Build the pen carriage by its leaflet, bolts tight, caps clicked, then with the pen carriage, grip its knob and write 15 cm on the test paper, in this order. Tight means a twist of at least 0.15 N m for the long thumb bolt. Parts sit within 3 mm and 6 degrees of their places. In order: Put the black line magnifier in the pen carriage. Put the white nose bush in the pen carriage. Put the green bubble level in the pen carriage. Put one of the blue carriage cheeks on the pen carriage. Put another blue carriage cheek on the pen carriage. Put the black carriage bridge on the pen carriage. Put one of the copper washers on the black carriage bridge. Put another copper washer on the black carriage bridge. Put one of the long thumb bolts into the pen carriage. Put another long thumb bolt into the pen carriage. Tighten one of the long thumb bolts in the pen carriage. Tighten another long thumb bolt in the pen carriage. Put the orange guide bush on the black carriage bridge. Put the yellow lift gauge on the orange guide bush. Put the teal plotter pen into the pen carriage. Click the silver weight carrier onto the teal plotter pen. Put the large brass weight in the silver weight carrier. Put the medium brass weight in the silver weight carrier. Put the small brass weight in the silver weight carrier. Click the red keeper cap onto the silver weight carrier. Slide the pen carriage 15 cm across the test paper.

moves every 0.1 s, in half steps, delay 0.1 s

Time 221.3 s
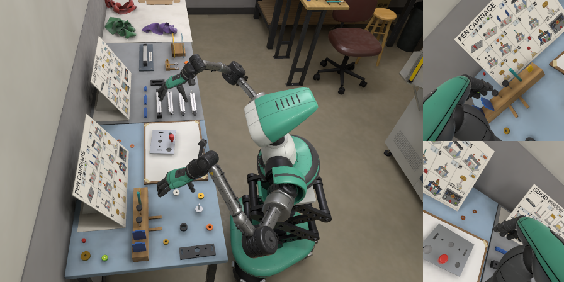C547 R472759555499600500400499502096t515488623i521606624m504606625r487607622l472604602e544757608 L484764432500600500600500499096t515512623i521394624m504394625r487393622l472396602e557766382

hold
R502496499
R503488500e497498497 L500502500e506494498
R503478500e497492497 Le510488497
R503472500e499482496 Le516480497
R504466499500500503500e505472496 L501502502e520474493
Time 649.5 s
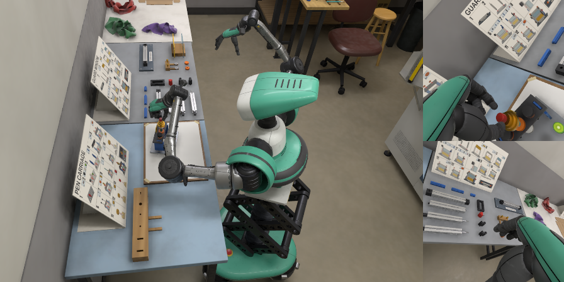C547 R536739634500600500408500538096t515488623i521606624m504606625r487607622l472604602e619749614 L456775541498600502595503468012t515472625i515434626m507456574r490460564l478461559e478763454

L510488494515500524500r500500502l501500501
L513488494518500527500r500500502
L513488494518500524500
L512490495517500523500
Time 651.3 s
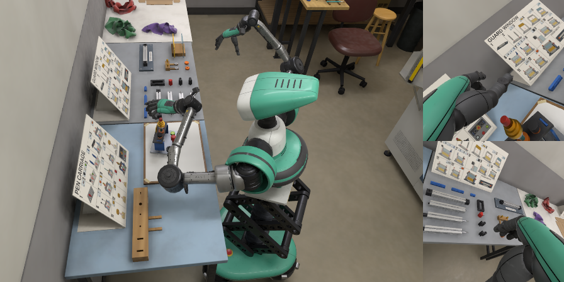C547 R536739634500600500408500538096t515488623i521606624m504606625r487607622l472604602e619749614 L459772540472594519590533471029t567405579i523363603m503360614r483375614l461404603e478767446

Lt497501503i499510510m500500499r500497497
Lt497514510i491540526m499538518r501521512l501504503
Lt490528513i491570526m500586505r504569509l506541515
Lt478539508i495576513m502593469r506592475l515574496
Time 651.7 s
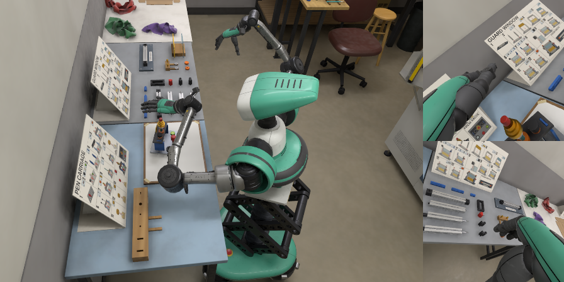C547 R536739634500600500408500538096t515488623i521606624m504606625r487607622l472604602e619749614 L459772540472594519590533471019t558402580i522373613m504362615r483368608l460382590e478767446

Lt468544498i499549501m503560450r506569450l516568469
Lt476531494r503527454l505538460
Lt486515494l505508475
Lt494504496i500502499m500501496r500500494l503500490
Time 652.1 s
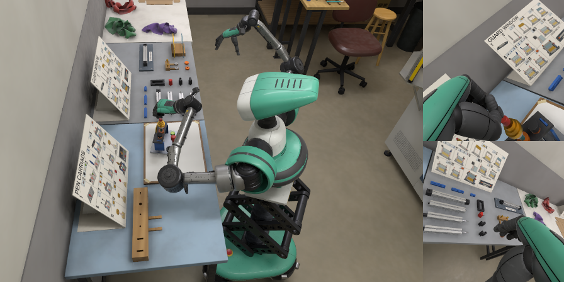C547 R536739634500600500408500538096t515488623i521606624m504606625r487607622l472604602e619749614 L459772540472594519590533471000t525452583i516447626m506456577r490460569l476462567e478767446

L500500500t497503498i501505498l501500495
L498508501l501500497
L497516503i500502500
L496518501e502502493
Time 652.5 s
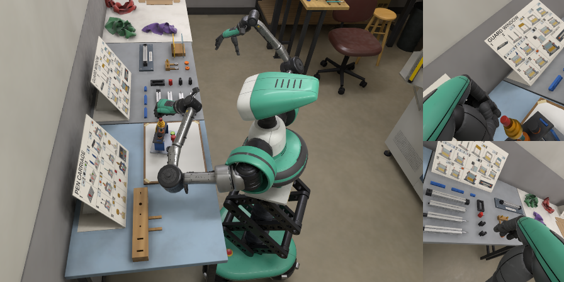C547 R536739634500600500408500538096t515488623i521606624m504606625r487607622l472604602e619749614 L458773540472594519590533471000t521455581i517451624m506456574r490460566l478461560e478768446

L497516500i500501500
L500508500
hold
hold
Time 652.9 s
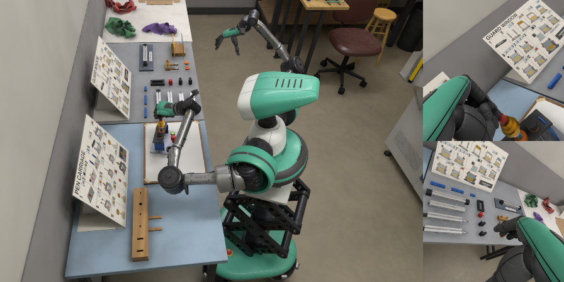C547 R536739634500600500408500538096t515488623i521606624m504606625r487607622l472604602e619749613 L458776540472594519590533471000t521456580i517452625m506456574r490460566l478461560e478768445

hold
L500502500
L500508500
L500514500
L500514500
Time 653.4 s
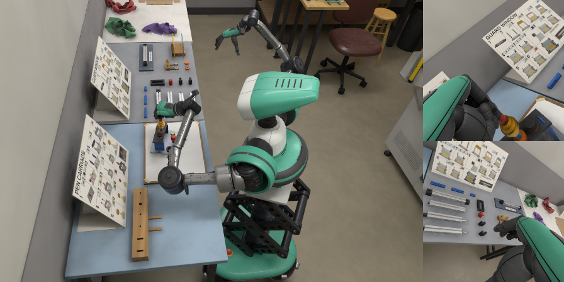C547 R536739634500600500408500538096t515488623i521606624m504606625r487607622l472604602e619749614 L458776541472594519590533471000t521456580i517452625m506456574r490460566l478461560e478768445

L500518497
L499520498
L499520498
L498522501i500502499
